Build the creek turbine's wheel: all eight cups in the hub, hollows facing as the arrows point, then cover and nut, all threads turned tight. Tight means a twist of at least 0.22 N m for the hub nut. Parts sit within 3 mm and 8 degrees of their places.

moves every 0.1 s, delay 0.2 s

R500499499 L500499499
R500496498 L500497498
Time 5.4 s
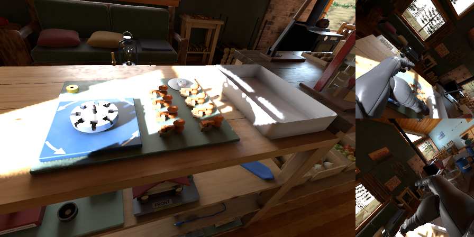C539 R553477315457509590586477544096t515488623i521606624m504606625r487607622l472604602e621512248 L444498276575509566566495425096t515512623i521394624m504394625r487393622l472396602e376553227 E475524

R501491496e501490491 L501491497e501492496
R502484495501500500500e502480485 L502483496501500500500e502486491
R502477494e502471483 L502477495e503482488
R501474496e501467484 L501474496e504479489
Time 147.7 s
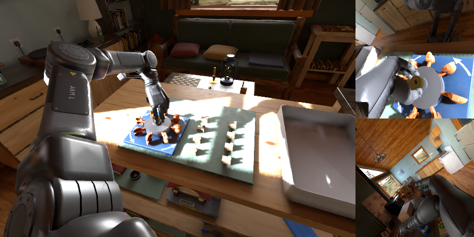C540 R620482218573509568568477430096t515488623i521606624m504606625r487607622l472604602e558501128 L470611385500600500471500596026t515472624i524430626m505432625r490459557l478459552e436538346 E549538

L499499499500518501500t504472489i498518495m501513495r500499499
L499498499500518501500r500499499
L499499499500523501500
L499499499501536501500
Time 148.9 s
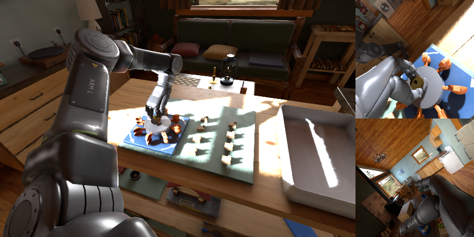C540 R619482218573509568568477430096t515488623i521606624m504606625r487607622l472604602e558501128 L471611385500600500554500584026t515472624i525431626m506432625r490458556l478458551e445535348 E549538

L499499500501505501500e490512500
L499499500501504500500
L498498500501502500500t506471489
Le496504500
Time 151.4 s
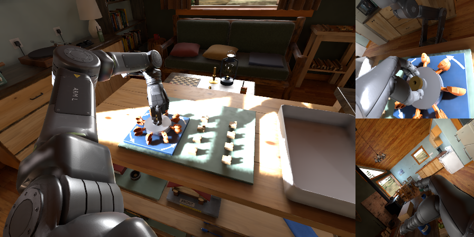C540 R619482218573509568568477430096t515488623i521606624m504606625r487607622l472604602e558501128 L470610385499600501457499590036t516477624i525427626m506426626r490458556l478458551e427543344 E549538

L501500499500449500500m500501500r500501504l500500502
L502500498500449499500r500500504l500500502
L503499499500448500500m500503500r500500502e470559465
L501499500500448500500l501500502
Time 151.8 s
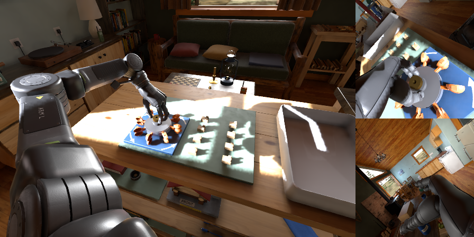C540 R619482218573509568568476430096t515488623i521606624m504606625r487607622l472604602e558501128 L470610385499600500404499528038t515479624i524427626m506426625r490459563l478460556e407563331 E549538

L500499499500448500500r500500502
L501500499499452500500r500500502l500500502
L501499500500469500500
L501499501500489500500
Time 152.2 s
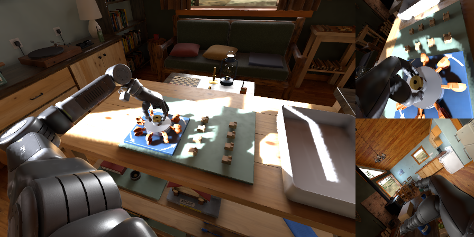C540 R620482218573509568568477430096t515488623i521606624m504606625r487607622l472604602e558502128 L470610385500600499411500455037t515479624i524427626m506427625r490459565l479460558e399578319 E549538

Ll501500501e498497499
hold
hold
L501499499500508500500t500498500i500505499m500502500
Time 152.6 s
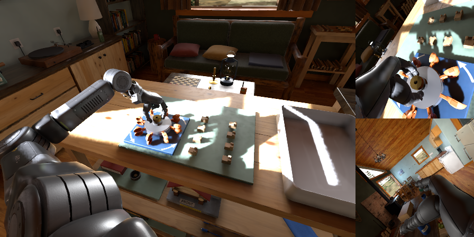C540 R620482218573509568568477430096t515488623i521606624m504606625r487607622l472604602e558501128 L470610385500600499416500446037t515479624i524427626m506428625r490459566l479461559e398578317 E549538

L501499499500517500500t500495500i500507499m500504500
L502500500500530501500i500504499m500504500
L502500500500541501500t500496500i499501500m500499500
L501500500500546500500t500496500
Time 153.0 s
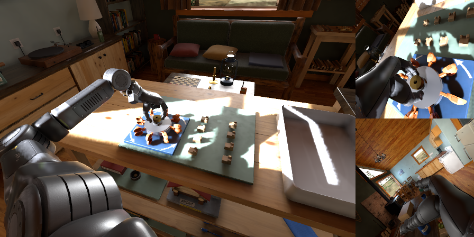C540 R620482218573509568568477430096t515488623i521606624m504606625r487607622l472604602e558501128 L470610385500600499408500462032t515476624i524429626m506429625r490459566l479461559e400576321 E549538

L500500500499547500500t500496499i499503499m500503499
L501499501500546500500t501485496i499510498m500511497r500500497l500500498
L501498501500547500500t502475491i499516496m500516495e534436532
L501498501501547500500t501472490i498516496m499516495l500500497
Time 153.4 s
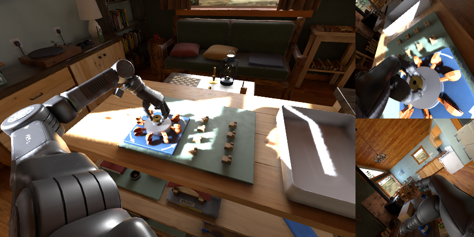C540 R620482218573509568568476430096t515488623i521606624m504606625r487607622l472604602e558501128 L470611385499600499406500535028t516473624i523430625m506430625r490459566l479460559e409560333 E549538

L502498501500545500500t501473490i498516495m499517494r500500497
L502498500500536500500l501499498
L502498500500527500500r500500497l501499498
L502498500500523500500i498515496r500500497l500499498
